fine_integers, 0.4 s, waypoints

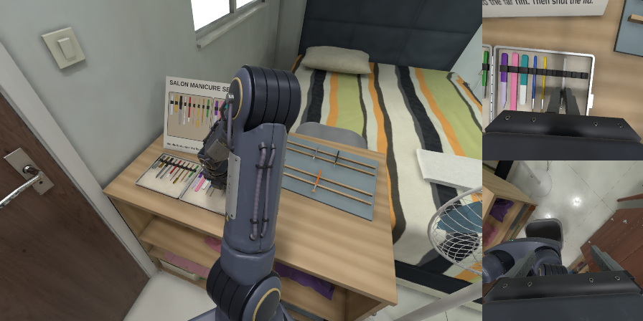R 240 -259 322, 0 0 -100, 0 -100 0, 110. L 151 574 22, 18 19 -96, 72 -70 0, 10. Base. Head 67 44. Camera 2 76 660, 28 66 -70, 92 -39 0
24022,-25938,32208,31414,-1,-23,11000,15094,57418,2164,-27722,-11710,-3764,967,0,0,0,11736,7733

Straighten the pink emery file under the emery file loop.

24032,-25924,32209,31420,-1,-41,11000,13871,57912,4612,-27551,-11637,-4309,984,3,-2,0,11729,7735
